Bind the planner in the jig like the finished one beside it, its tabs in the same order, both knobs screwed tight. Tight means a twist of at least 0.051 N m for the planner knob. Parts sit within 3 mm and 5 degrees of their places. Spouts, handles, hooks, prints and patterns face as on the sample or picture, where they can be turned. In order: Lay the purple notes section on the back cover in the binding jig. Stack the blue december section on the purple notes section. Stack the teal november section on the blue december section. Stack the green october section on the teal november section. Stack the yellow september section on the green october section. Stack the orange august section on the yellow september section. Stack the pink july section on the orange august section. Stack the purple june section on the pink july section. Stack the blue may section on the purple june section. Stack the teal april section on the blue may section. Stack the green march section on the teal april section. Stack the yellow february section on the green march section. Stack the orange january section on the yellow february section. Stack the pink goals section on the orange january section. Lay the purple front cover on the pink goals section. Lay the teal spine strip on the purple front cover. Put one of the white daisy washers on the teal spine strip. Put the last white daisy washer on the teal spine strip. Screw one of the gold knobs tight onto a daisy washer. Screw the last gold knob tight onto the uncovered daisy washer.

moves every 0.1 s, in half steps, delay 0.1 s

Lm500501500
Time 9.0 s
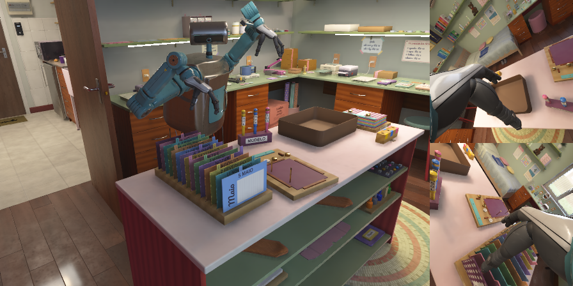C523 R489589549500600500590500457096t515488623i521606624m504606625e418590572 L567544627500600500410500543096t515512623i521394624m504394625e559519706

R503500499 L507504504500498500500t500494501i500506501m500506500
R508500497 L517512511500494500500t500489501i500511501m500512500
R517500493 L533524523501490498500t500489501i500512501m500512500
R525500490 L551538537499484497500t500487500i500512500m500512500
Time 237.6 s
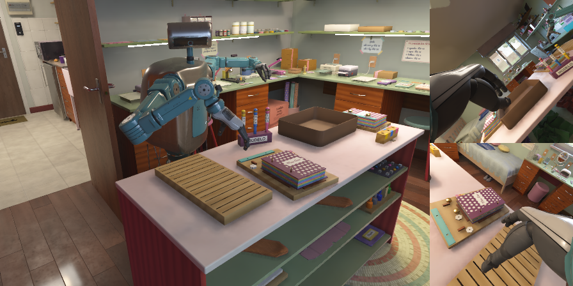C523 R519607508502591541581523445096t515488623i521606624m504606625e434592499 L581591724525574438472567569014t515468624i521439626m504439625e496569759

R535510551509502505500e545512496
R536506552509502505500e549506496
R536502554507502504500e545502496
R533500555504502504500e545496496
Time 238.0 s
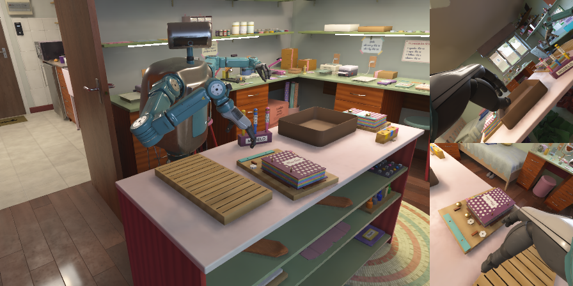C523 R527608519500588547579529446096t515488623i521606624m504606625e444593498 L581591724525574438472567569014t515468624i521439626m504439625e496569759

R531498554502502505500e549488496
R530498551499502506500e549482496
R525496548497502505500e548476498
R522494545495502506500e546474498
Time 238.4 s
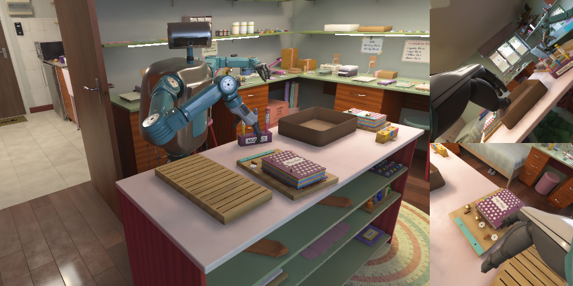C523 R533607530496589546576532444096t515488623i521606624m504606625e455590497 L581591724525574438472567569014t515468624i521439626m504439625e496570759

R519494541491502504500e543468499
R518492536489504504500e540464500
R514492530487506504500e536460500
R511492523487506504500e533458501
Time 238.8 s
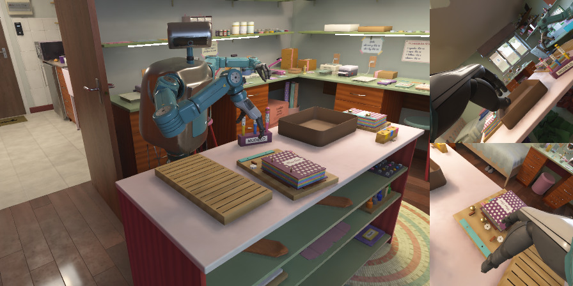C523 R537606538494592539573530439096t515488623i521606624m504606625e464582497 L581591724525574438472567569014t515468624i521439626m504439625e496569759

R507494517485506504500e529454504
R505494512485508504500e525456504
R504492506484510501500e523454507
R502492501482510500500e519454507
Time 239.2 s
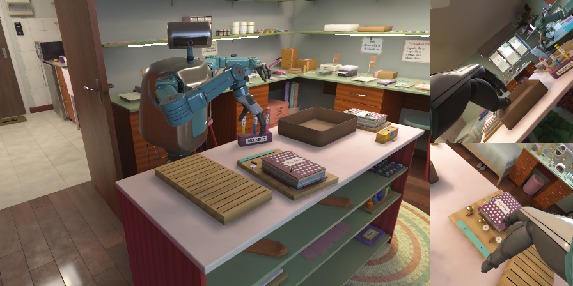C523 R538604540494596526568523431096t515488623i521606624m504606625e469572498 L581591724525574438472567569014t515468624i521439626m504439625e496569759

R502490496482510500500e513456505
R501490494484510501500e509456505
R498490490485512499500e507456508
R497490487485512499500e504460506
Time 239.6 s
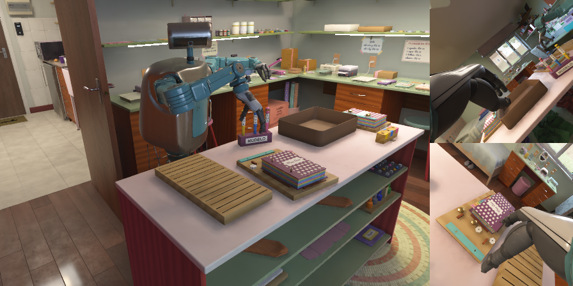C523 R538602538496599515562514423096t515488623i521606624m504606625e472563499 L581591724525574438472567569014t515468624i521439626m504439625e496569759

R497490487486510497500e502468505
R498490486487510498500e500470504
R496490485487510498500e500472504
R496492487489508499500e499474506 Le500496500
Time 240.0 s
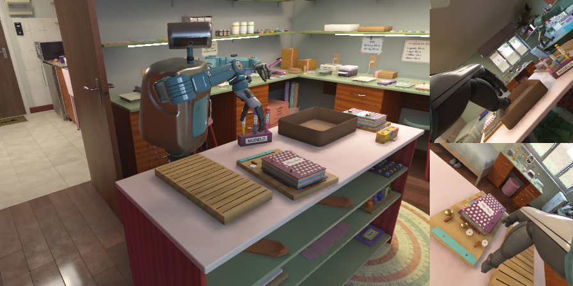C523 R538600535498600506557506418096t515488623i521606624m504606625e472556501 L581591724525574438472567569014t515468624i521439626m504439625e496569759

R496492489492506498500e497478505
R498494490494506499500e498484504
R499494493494506499500e501488503
R498496495
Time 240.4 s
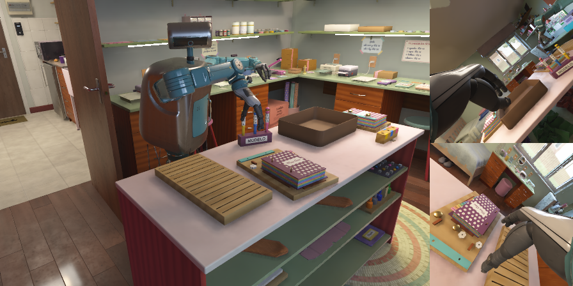C523 R537599533500600501553501415096t515488623i521606624m504606625e472552502 L581591724525574438472567569014t515468624i521439626m504439625e496569759

hold
hold
hold
R502506505t500501500i500499500m500499500
R507514513t500506501i500494501m500493500
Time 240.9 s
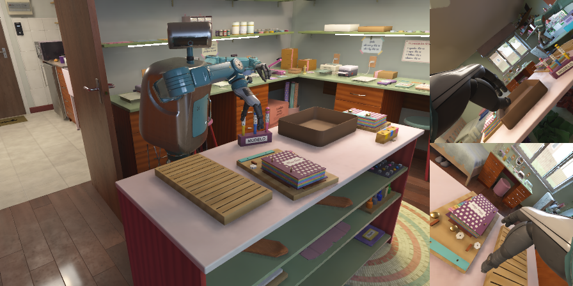C523 R537599532500600500553500415096t515488623i521606624m504606625e472552502 L581591724525574438472567569014t515468624i521439626m504439625e496569759

R512528524498500499500t500511501i500488501m500488500e528496512
R517540533t500515501i500486501m500488500
R520550539t500513500i500488500m500488500
R519558541t500512500i500489500m500488500
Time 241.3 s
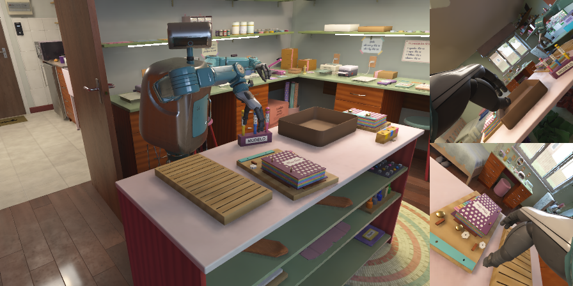C523 R540607539500600499553500415074t515503624i521590626m504593625e480553505 L581591724525574438472567569014t515468624i521439626m504439625e496569759

R521560542t500512500i500489500m500488500
R521562542t500514500i500488500m500488500
R519562541t500512500i500488500m500488500
R518562536t500510500i500489500m500488500e544526524
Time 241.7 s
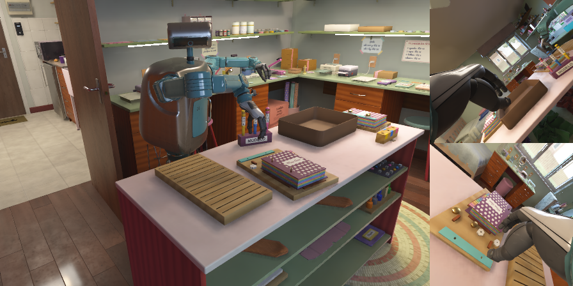C523 R544619547500600499553500415049t515515624i521579626m504580625e492559510 L581591724525574438472567569014t515468624i521439626m504439625e496569759

R512562524t500502500i500494500m500495500e533528519
R506560514t500502500i500496500m500495500e521528511
R502554505t500499500i500499500m500499500
R502544501t500506499i500495499m500497499
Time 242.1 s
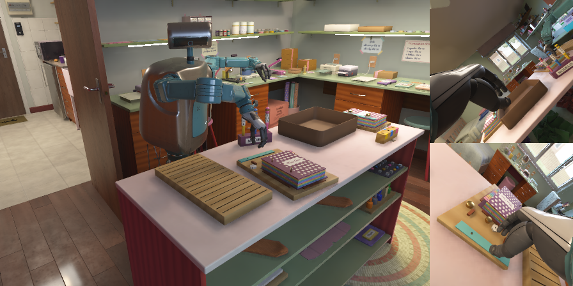C523 R547632552500600500553500415035t515521624i521570626m504571625e497564514 L581591724525574438472567569014t515468624i521439626m504439625e496569759

R500530500t500502500i500499500m500499500
R500514500t500504499i500497499m500498499
R500506500t500500501i500502500m500500501
R500504500
